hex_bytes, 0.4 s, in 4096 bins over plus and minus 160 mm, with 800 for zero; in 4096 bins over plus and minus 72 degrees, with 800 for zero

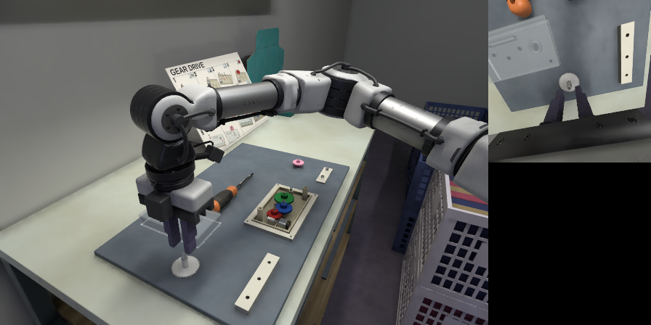R -105 343 368, 1 100 0, 88 -1 -48, 22. Camera 418, 0 47 88, 100 0 0

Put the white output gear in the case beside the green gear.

7F7801827800800800CC2
